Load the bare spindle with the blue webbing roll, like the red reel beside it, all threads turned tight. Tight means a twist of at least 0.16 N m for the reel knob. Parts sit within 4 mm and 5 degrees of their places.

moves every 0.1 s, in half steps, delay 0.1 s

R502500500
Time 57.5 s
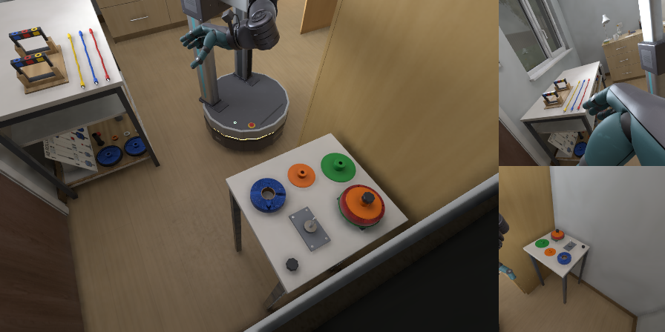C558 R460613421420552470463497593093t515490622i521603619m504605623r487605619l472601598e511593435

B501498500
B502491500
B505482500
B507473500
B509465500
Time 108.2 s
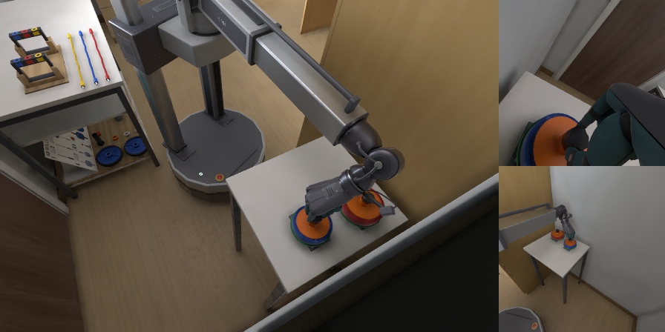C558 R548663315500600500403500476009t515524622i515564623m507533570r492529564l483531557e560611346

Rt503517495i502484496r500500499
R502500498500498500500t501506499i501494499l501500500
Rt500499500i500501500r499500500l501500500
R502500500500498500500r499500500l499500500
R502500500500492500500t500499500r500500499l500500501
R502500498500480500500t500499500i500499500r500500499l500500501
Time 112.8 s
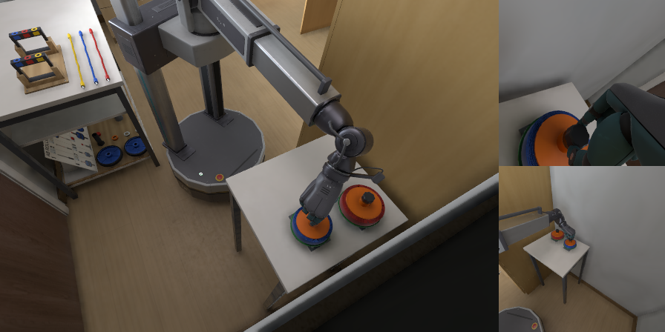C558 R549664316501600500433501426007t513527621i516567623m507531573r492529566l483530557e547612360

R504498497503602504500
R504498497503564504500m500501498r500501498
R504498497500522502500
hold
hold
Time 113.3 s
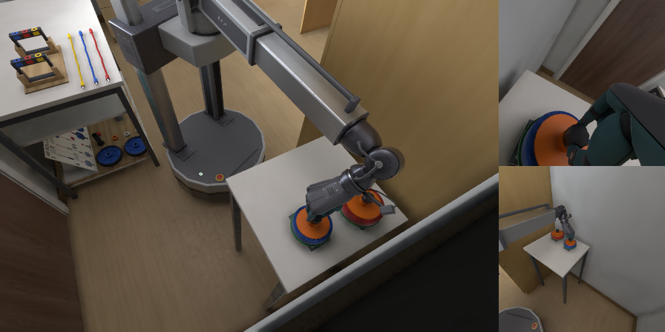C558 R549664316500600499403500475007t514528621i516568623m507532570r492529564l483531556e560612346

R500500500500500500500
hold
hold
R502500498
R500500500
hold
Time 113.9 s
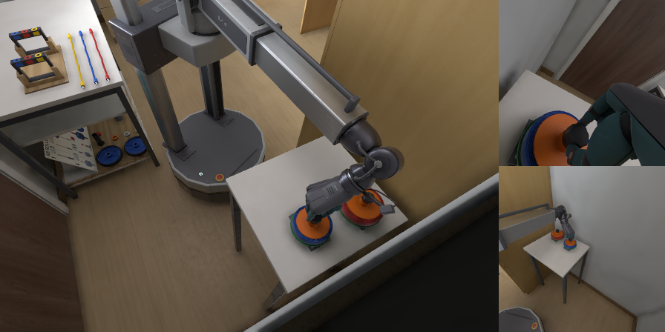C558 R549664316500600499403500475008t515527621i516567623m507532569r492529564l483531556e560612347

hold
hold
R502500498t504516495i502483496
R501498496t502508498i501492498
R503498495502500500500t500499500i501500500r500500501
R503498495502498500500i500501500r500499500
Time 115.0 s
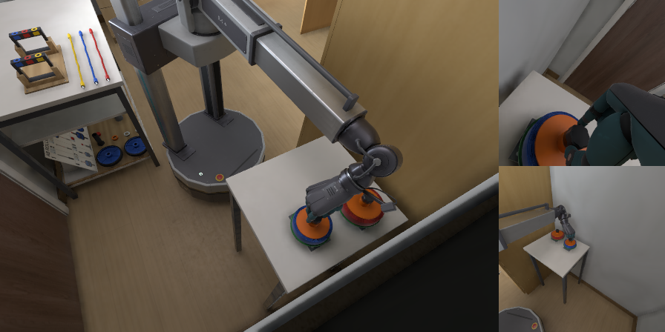C558 R549664315500600500407500463012t516525621i516571623m507532569r493529564l483531557e559612348

R500500502500396500500m500501506r499501509l500500509
R500500500500392500500i499502500m499502511l500501510
R500500500500390500500m499502507
R498500500500390498500t499500501m500502506r500501503
R498500500500390498500m500501503r500501503l500501502
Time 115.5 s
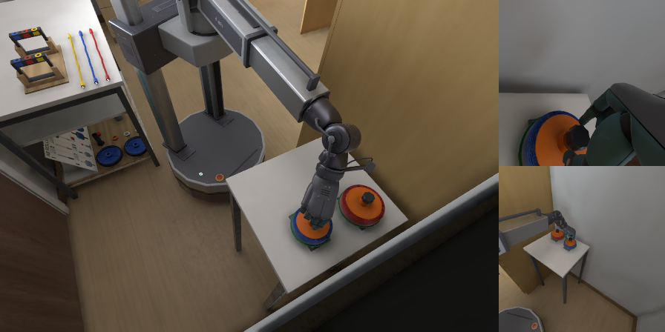C558 R549664316499600501480501402021t516520621i515576623m506534581r492530574l482531566e541611363

R498500500500392498500m500501503r500501503l500501502
R500502498499392496500m500501503l500501502
R500502498501392496500m500501503l500500503
R500500498502390498500
R500498498502390498500
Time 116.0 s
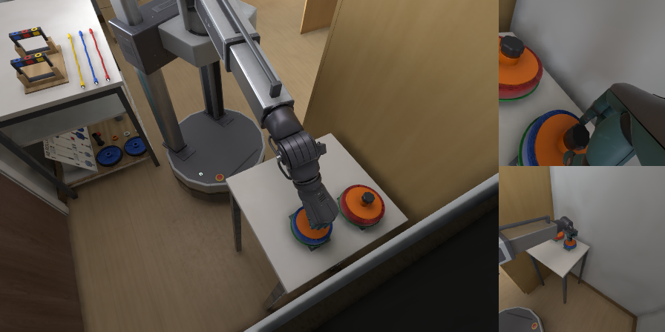C558 R549664316499600500573501431021t515520622i515576623m506536586r492531578l482532570e519611356

R502498498502390498500
R502500498502390498500
R500500498504392497500
R500498498504398497500
R502498500504436499500
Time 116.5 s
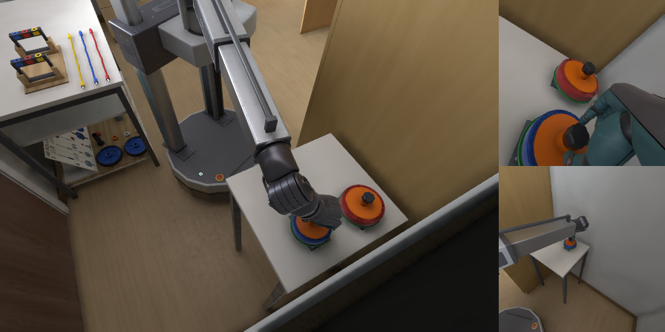C558 R549664315500600499597501526021t515520622i515576623m506536586r492531578l482532570e514612331

hold
R500500500502496500500
hold
hold
Rt500502500i500496500
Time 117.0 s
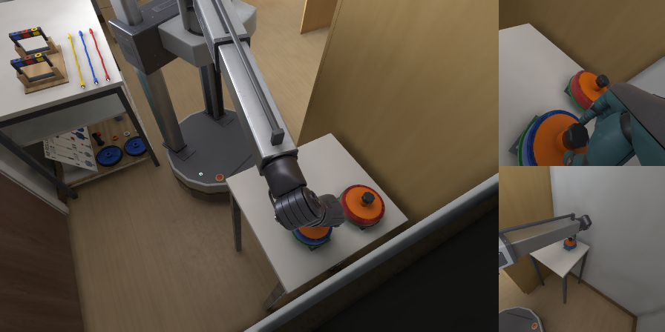C558 R549664315500600500590500544021t515520622i515576623m506536586r492531578l482532570e517612323

R502500500500502500500t500506500i500493500
R500500500500508500500t500509500i500490500
R500500500500520500500t500511500
R500500502500556502500t500505500i500496500
R500500502500590502500t501504498i501493499
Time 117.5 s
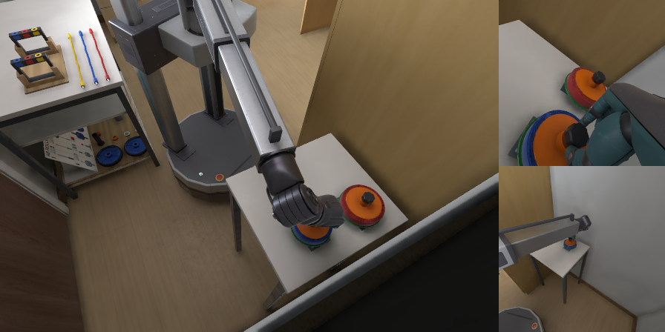C558 R549664315500600500595500532011t514526623i515569623m506536586r492531578l482532570e516612325

R500500502498604500500t503512495i502486497m500499497r500499496l501500497
R502500502498608500500t504519493i503479495m500498496l502499496
R500500502498610500500t504520493i503479495m500498496r500499496
R500498502496610501500t505520493m500498496r500499496l502499496
R500498502496608501500m500498496r500499496l501499496
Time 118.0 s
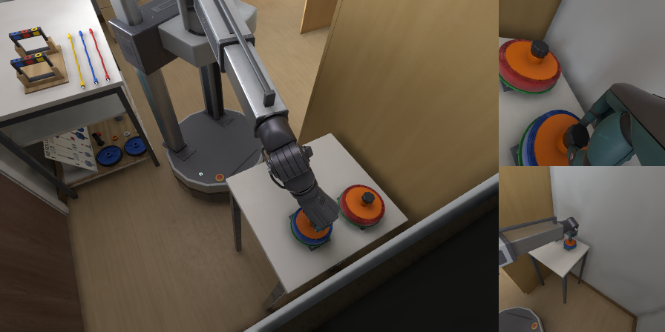C558 R549664315499600501579501438008t513527622i515567623m506534583r492530574l483531566e515611349

R502498502498608500500m500499496r500499496l501499496
R502498502498610500500m500499496r500499496l501499496
R502498502496610503500t504518494m500499496r500499496l501500497
R502498500498610502500m500499496r500499496
R504498499498610502500m500499496r500499496l500501498
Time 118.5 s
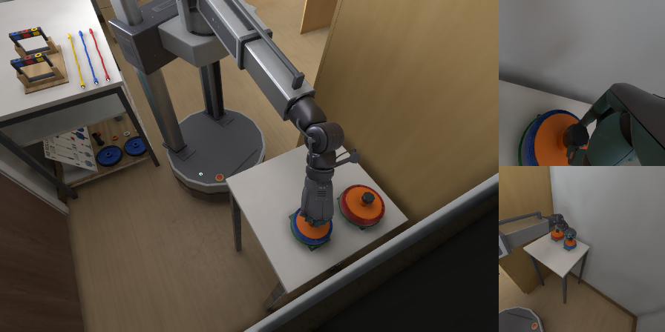C558 R549664316501600501488501401007t514528622i515567623m507532577r492529569l484530560e532611364

R504498499498610502500
R502498500498610502500t504519494m500500496r500500497l500501498
R502498500500608502500
R504496499500602502500
R504496499501564504500t505519493m500500498r499501498
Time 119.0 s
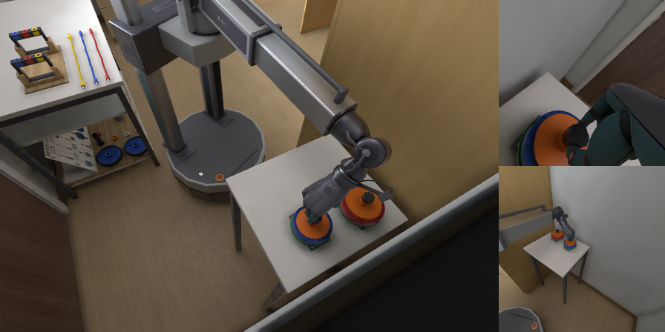C558 R549664316501600499409501458007t514527622i515567623m507532572r492528565l483531557e555612353

R502496498503522504500
R502496500502504502500
hold
Rt503514496i502484497
R502496498t501505499i501495499
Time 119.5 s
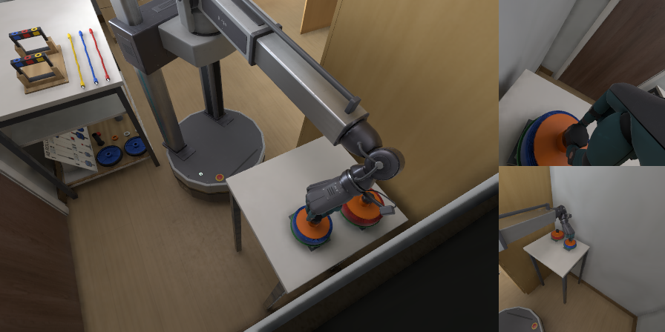C558 R549664316500600500403500476007t515527622i515567623m507532570r492529565l483531557e560612346

Rt500499500i500499500r500499500
R502498498500498500500i500501500r500499500
R502498500500496500500t500499500r500500499
R500498500500492500500t500499500i500501500r500501500
R500498500500482500500t500497500i500502500
R500500500502446500500t500494500i500506500m500500504r500500503l500500503
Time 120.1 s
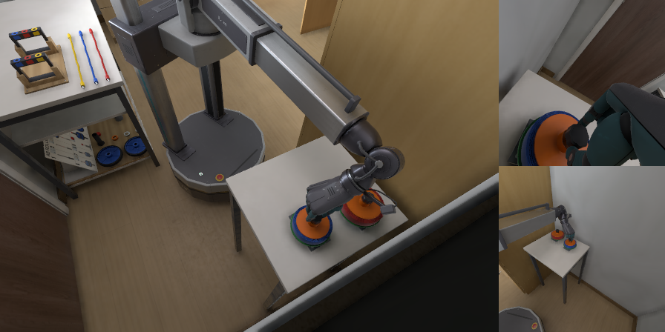C558 R549664316500600500404500472011t514525622i515570623m507532570r492528565l483531557e560612347

R500502500502410500500t501495500m500501506r500500503l500500505
R500500500500394500500m500503512r499502509l499501510
R500500500500392498500m500503508r499502508l500500506
R500500500500392498500m500501504
R498500500500392498500m499501503r500501503l500500504
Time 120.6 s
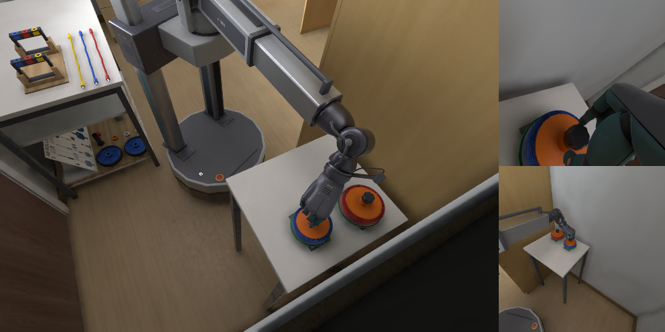C558 R549664316500600501451501413020t515520622i515576623m507534580r491530574l482531565e546612361

R500500500500390498500r500501503l500501505
R500502498500390498500m500501503
R498502498500392498500m500501503
R498500498500392498500m500501503
R500500498501390496500l500501501
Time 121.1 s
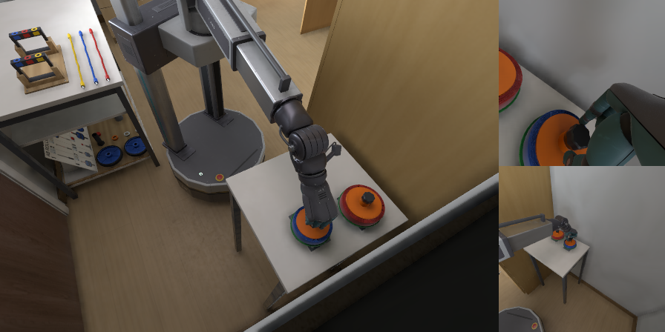C558 R549664316498600501549501413021t515520622i515576623m506535584r491532578l482532570e522611360

R502500498501390496500m500501502
R502500498502390498500
R500500498502390498500l500500501
R500498498504390497500
R500498498504398499500
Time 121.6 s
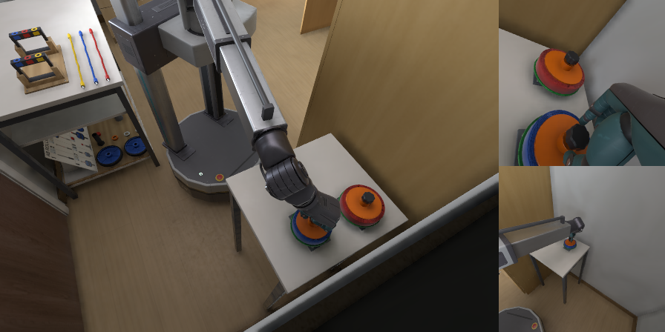C558 R549664316499600499600501497022t515520622i515576623m506537587r491532578l482532570e513612336

R502498498504436499500
hold
hold
hold
hold
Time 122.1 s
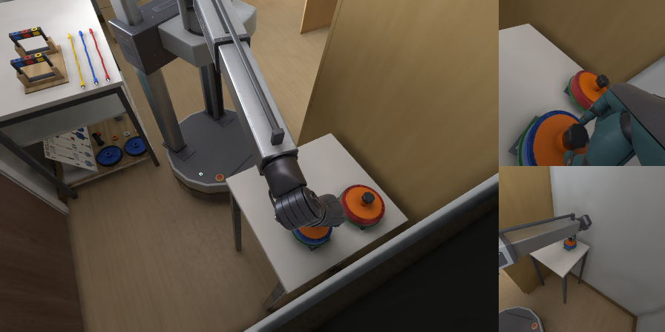C558 R549664315500600500590500544022t515520622i515576623m506537587r491532578l482532570e517612323

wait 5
Rt500502500i500491499
R500500500498502500500t500506500i501488499
R500500500498508500500t500509500
R500500500500520500500t500511500i500501500
R500502500500554500500t500502500i500501500
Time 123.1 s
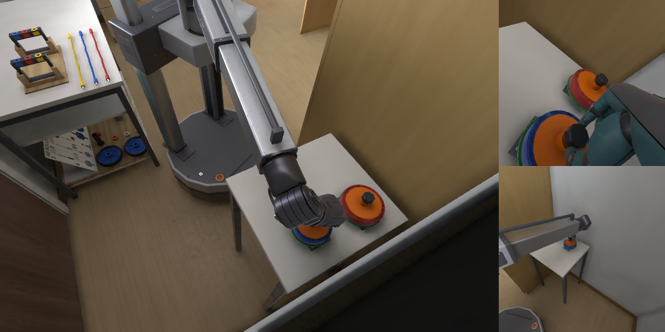C558 R549664315500600500592500539013t515525622i515568623m506537587r491532578l482532570e517612324

R500502500500590500500t501505498i501492499m500499498r500499498l501500499
R500500502500606500500t502511496i502482497m500498496r500499496l501499496
R502500502498608500500t503516494i503478495m500498496l502499496
R500500502498608500500i503480495m500498496r500499496l502499496
R498498502498610500500t504520494i503479495m500498496r500499496l502500496
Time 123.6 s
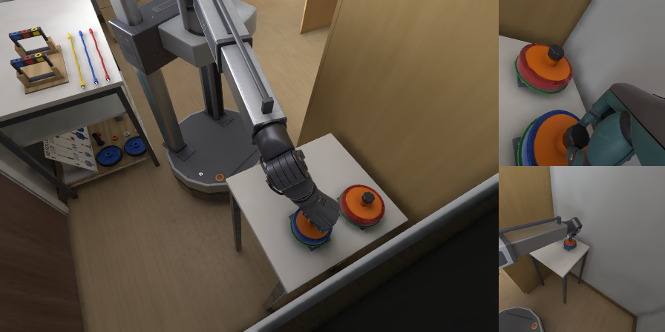C558 R549664315500600501590501456009t514526622i516567623m506535583r491531575l483531567e513612344

R501498504498610500500m500498496r500499496l501499496
R503498504498608500500m500499496r500499496l501499496
R502498502498608502500m500499496r500499496l500499496
R502498502498610502500m500499496r500499496
R502498502496610503500m500499496r500499496l500500498
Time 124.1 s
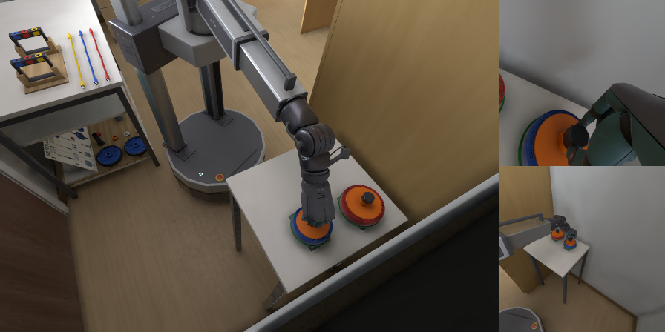C558 R549664315501600502509502400008t514527622i516567623m506533577r492529570l484530560e528611363

R502498502498610502500m501499496r500499496l501501498
R502498502498610502500
R502498502498610502500t505520493m500500497r500500496l500501499
R502498502500610502500
R504498499503602504500
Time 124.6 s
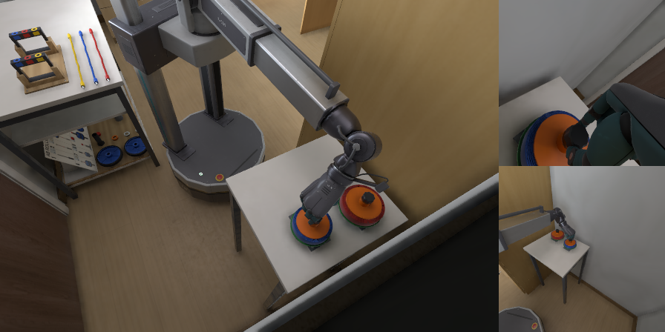C558 R548664316501600499419501441008t514527622i516566623m507532572r492528566l483531557e552612357

R504496499503564504500m500501498r500501497
hold
hold
hold
Rt502510497i501490498r500500499
Rt499500500i500501500r500500501l501500500
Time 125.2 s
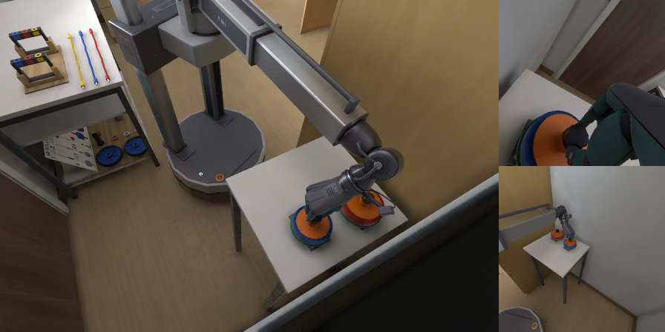C558 R548664316500600500403500475008t515527622i516566623m507533570r492529564l483531556e560612346

R502498500500498500500t500499500r500500501l501500500
Rr499500500l500500501
R502498500500492500500t500499500i500499500r500500499l499500500
R502498500500480500500t500499500i500500501
R500500500500446500500t500495500i500504500m500500501r501500500l500500501
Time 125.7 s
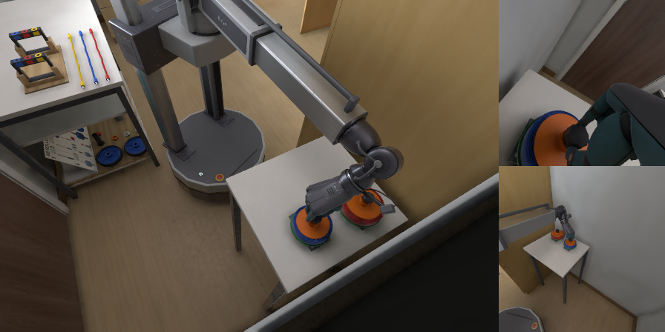C558 R549664316500600500404500470011t514525622i515570623m507533570r492529565l482531556e560612347

R500500500500412500500t501493500i500508500m500502505r500500505l500500506
R500500500500396500500t501495500i500506500m500501510r499501510l500500509
R500500500500392500500m500500510l501499508
R500500500500390498500m499501509r499501506l500501507
R498502500500390498500i500499500m499502507r500501503l500502504
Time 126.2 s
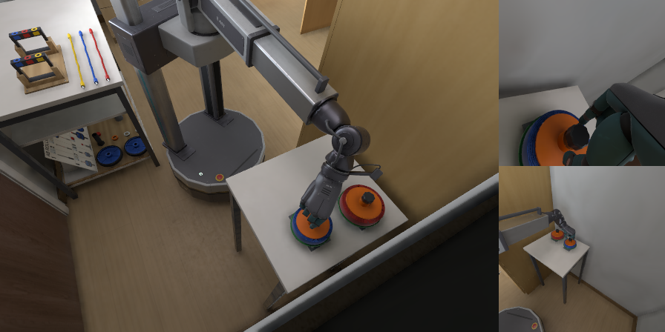C558 R549664316499600501460501408021t515519622i515576623m507534580r492530574l482530565e546612361

R498502500500392498500t500501500r500501503l500502504
R500500498500392498500t500501500r500501502
R500500498500390498500m500501502
R500500498500390498500l500500502
R500500498501392496500
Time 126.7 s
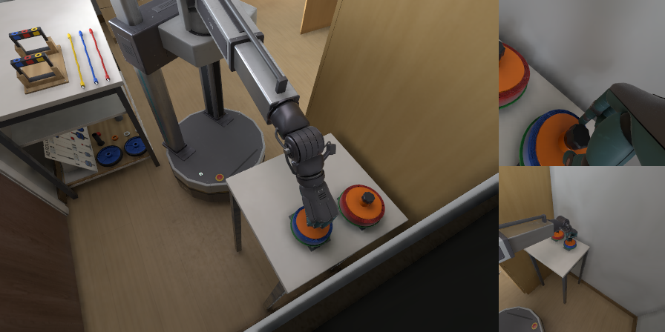C558 R549664316498600500558501418021t515520622i515575623m506536586r492531578l482532569e522611360

R500500498503392495500
R500500498502390498500
R501500496502390498500
R502500498504390497500
R500498498504398499500
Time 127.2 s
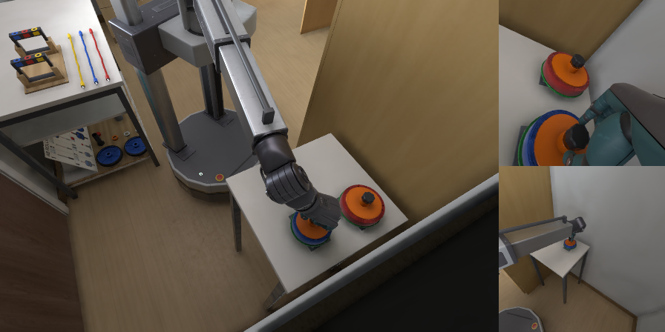C558 R549664315499600499600501507021t515520622i515575623m506536587r492531578l482532570e513612336

R500498498502436500500
hold
R502500500502496500500
hold
Rt500502500i500494500
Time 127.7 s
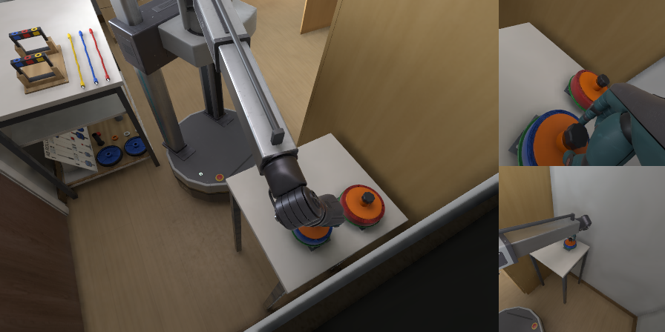C558 R549664315500600499590500544021t515520622i515575623m506536587r492531578l482532570e517612323

Rt500505500i500491500
R500500500500502500500t500508500i500491499
R500500500500508500500t500511500i500493499
R500500500500520500500t500503500i500497500
R500500500500556502500t501505498i501490499m500499498r500500498l501500499
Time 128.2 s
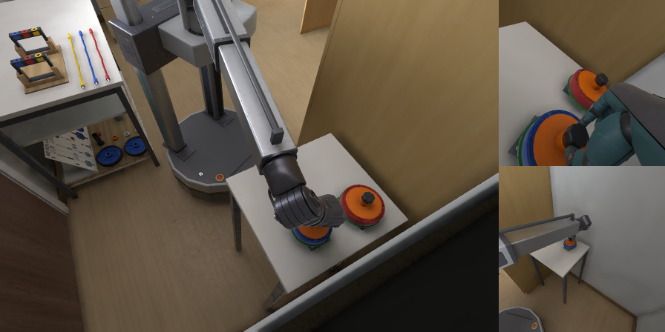C558 R549664315500600500592500540011t515526623i515568623m506536587r492531578l482532570e517612324

R500500502500590502500t502512495i502482496m500498496r500499496l501499497
R500500502500606500500t503517494i503478495m500498496l502499496
R498500502498608498500m500498496r500499496l502499496
R498500502498608500500t504520494i504478495m500498496r500499496l502500496
R498500502498610500500m501498496r500499496l501499496
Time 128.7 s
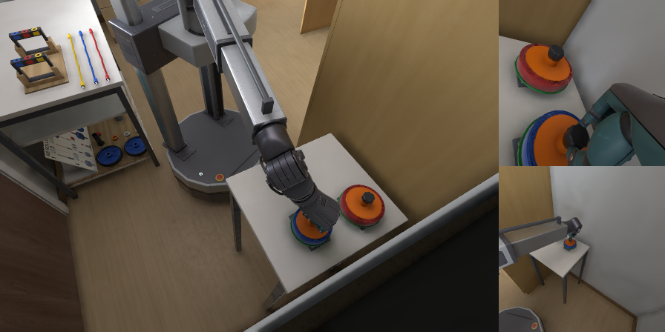C558 R549664315500600501590501456009t514526622i515566623m506534582r492530574l483531566e513612344

R499500504498610500500m501499496r500499496l501499496
R499500504498608502500i501479494m500499496r500499496l501499496
R501500504498608502500t506519494i501479494m500499496r500499496
R501500504496610503500m500499496r500499496
R501498504496610503500m500499496r500499496l500501499
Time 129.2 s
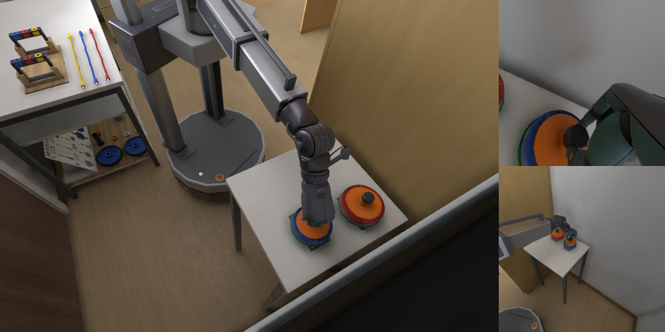C558 R549664315501600501509501400008t514526622i515566623m507532576r492529569l484529560e528611363

R503498504498610502500
R503498504500610502500m500500497r500500496l500501499
R502498502500610502500
R502498502500608502500
R504498501501602504500i503480495m500501498r500501498l500501500
